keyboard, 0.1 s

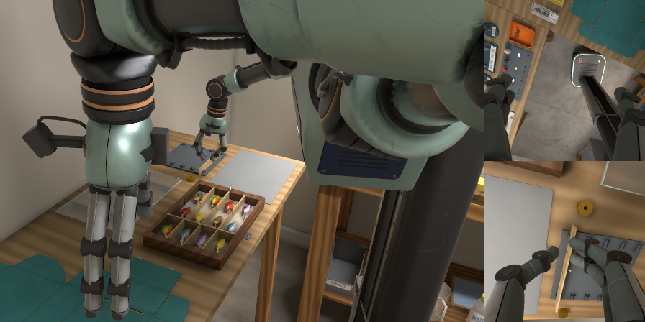R -62 693 1352, -12 99 1, -98 -12 15, 13, tips 0 -15 145, 12 14 147, -12 14 147. L -95 303 376, 0 100 0, 4 0 100, 126, tips 0 75 145, 12 -74 147, -12 -74 147. Base. Camera 763, 3 46 89, 100 -7 0

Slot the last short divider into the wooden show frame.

R> d1 f1 w18 e4
